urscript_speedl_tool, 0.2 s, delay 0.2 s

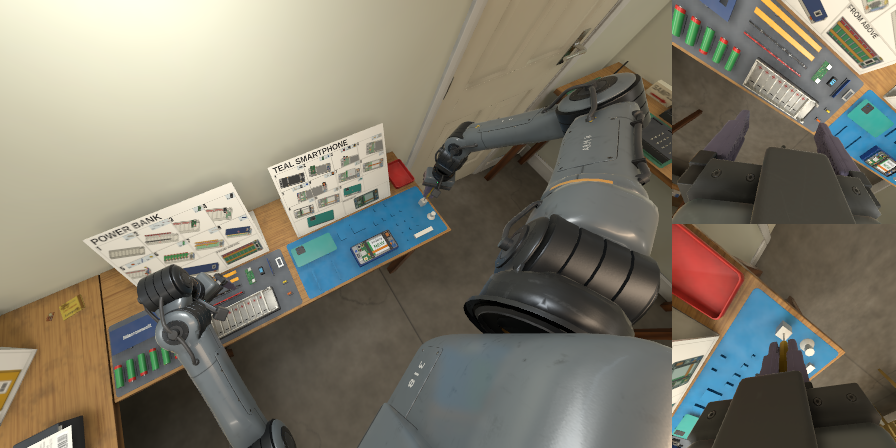R 354 815 490, 0 100 0, 97 0 -24, 13. L -317 680 79, 0 100 0, 62 0 79, 94. Base. Head -52 66. Camera 902, 0 91 41, 100 0 0

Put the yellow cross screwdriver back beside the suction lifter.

speedl(in_tool([0.000, -0.001, 0.053, 0.00, 0.00, 0.00]), a=5) # right
rq_move(233) # right
speedl(in_tool([0.000, 0.000, 0.000, 0.00, 0.00, 0.00]), a=5) # left
rq_move(0) # left
set_base([0.000, 0.000, 0.00])
set_head([0.00, 0.00])
